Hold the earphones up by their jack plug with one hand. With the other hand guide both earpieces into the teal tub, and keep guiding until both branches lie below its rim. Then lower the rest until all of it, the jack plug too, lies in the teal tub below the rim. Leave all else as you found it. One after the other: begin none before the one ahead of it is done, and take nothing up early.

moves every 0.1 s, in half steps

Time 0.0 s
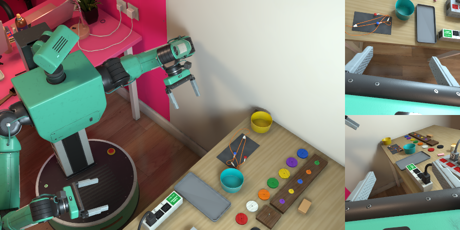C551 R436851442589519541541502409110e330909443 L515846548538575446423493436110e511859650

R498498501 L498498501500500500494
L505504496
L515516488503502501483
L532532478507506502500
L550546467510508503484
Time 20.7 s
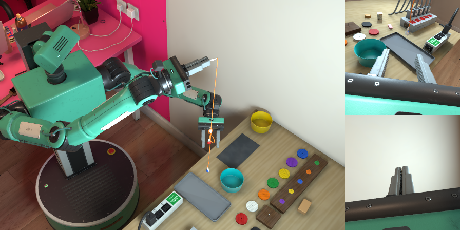C551 R530729487591479537538500407002e408799469 L538879513494527404400500506050e494909631

L495464493496498499495
L491442488493496498500
L489426483489494500493
L489412481487492500500e530488476
L489406481487492500496e535484472
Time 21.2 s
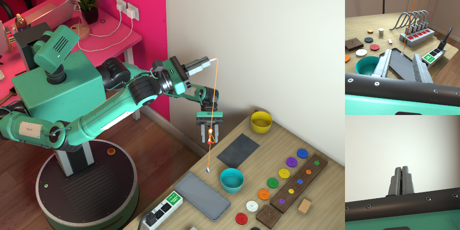C551 R530729487591479537538500407002e408799469 L537861509499519402400500501037e499907628

R494498502 L489404481487494498500
L488406479487494498496
L488406479487492500500
L489406481487492500497
L490414484487494498500
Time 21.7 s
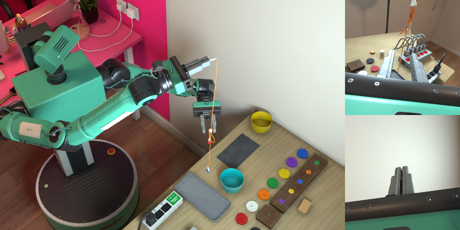C551 R530729487591479537538500407002e408799469 L535837503505509400400500495031e510898621

L491428486489496500500
L492448490492496501500
L494464494
L495482498497498499500
L496492499
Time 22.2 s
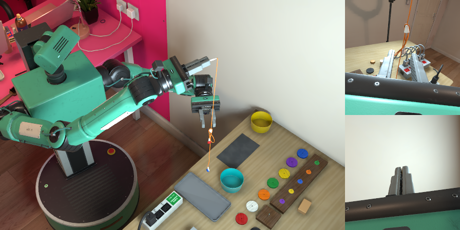C551 R530729487591479537538500407002e408799469 L534827501508504400400500492031e515893618

hold
hold
hold
hold
hold
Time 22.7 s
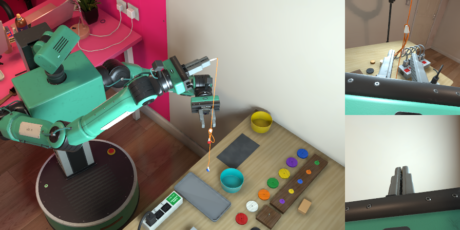C551 R530729487591479537538500407002e408799469 L534827501508504400400500492031e515893618

hold
hold
L497516497500502500500
L497536492502504499500
L498556490502506499500
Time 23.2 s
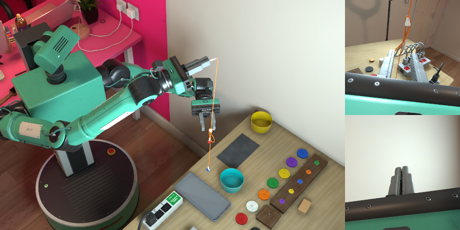C551 R530729487591479537538500407002e408799469 L534833500506504400400500494031e513895618

L497568486502506499500
L497578486504506501500
L499580485504506501500
L499578485504506499500
L496578484504506499500
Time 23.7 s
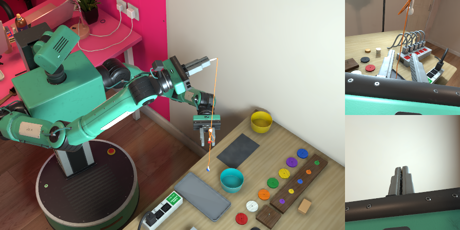C551 R530729487591479537538500407002e408799469 L534853496500507400400501500031e505905619

L496580484504506501500
L497580486504506501500e468534493
L499578485503508501500
L498574482502506499500
L496556472504504499500
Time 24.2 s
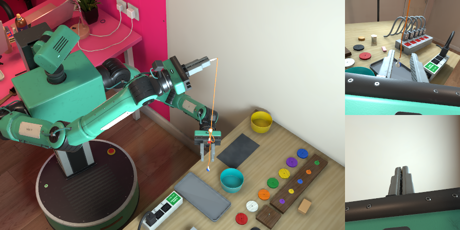C551 R530729487591479537538500407002e408799469 L534874491495509401400500505031e497913617

L495534463
L495514463
L495504470500500500500
L496496484
hold
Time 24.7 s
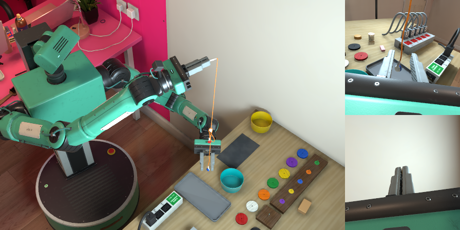C551 R530729487591479537538500407002e408799469 L534877484494510401400500506031e498915612

L498496501
L498498501500500500469
hold
hold
hold
hold
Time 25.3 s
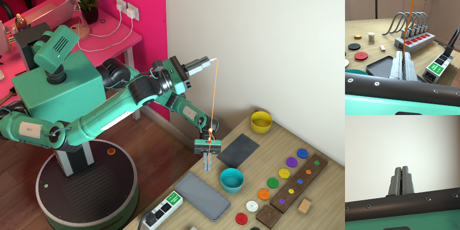C551 R530729487591479537538500407002e408799469 L534878484494510401400500506003e498915612

hold
R502506495 L513502500515500499500
R510512488 L529508498531500497500
R516518486 L538510499537500497500
R516520486501500502500 L539514501540500498500
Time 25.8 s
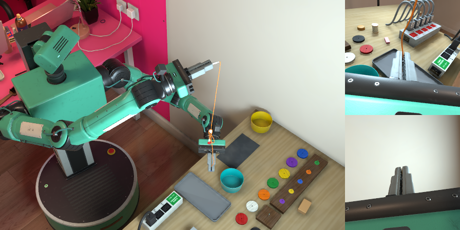C551 R532731485591479537538500407002e409800471 L539880483494527404400500507003e507906612

R511522483499500503500 L539516501539500496500
R508522482499500503500 L540518500537500497500
R505528479499500503500 L542522499537500497500
R505532479499500503500 L545524501537498497500
R506536476498502505500 L545528501539498496500
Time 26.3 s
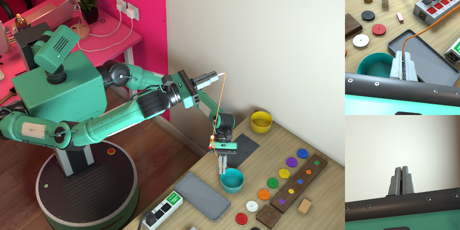C551 R536739479591482537538500407002e411803471 L550886483495559419400500507003e519892605

R505538479498500505500 L543532501539500496500
R506540483498500505500 L537534502537500497500
R508544487 L527538503537500497500
R509544497499500504500 L515540507537498497500
R509544501498500505500 L503542509537498497500
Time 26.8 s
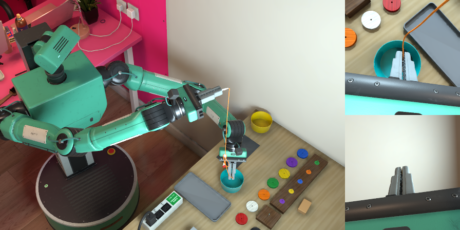C551 R540750475592487537538501407002e412808469 L560896484496583444400500507003e525884594

R500544506498500505500e498524482 L498544511537500497500
R491546505498500505500 L498544511537500497500
R487544500 L497540510533500497500
R491534503499500503500 L496532508526500497500
R493518505499500503500 L498518507515500499500
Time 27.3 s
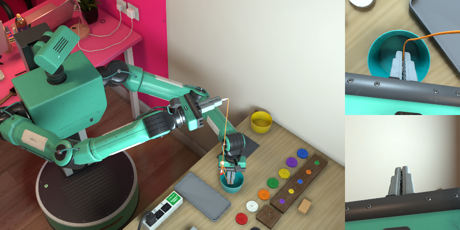C551 R540762475592491537537501407002e410816461 L560908486498596472400500507003e526881584

hold
hold
R494498502
hold
hold
